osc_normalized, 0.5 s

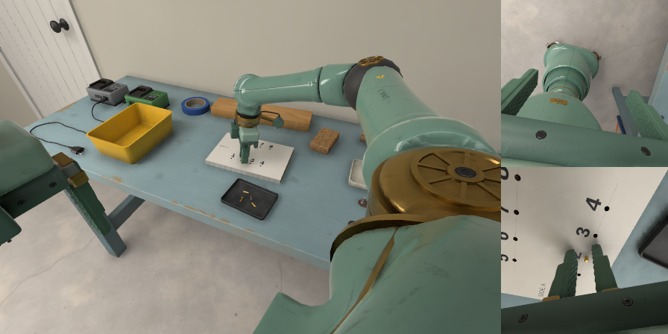R 484 -540 31, 7 7 -99, -71 70 0, 20. L 346 -45 306, 0 0 -100, 0 -100 0, 110. Camera 128 -69 525, 43 -60 -67, -82 -58 0

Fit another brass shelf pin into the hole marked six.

[-0.015, 0.031, 0.127, -0.124, 0.042, 0.091, 0.64, 0.000, 0.001, 0.000, 0.000, 0.000, 0.000, -1.00]
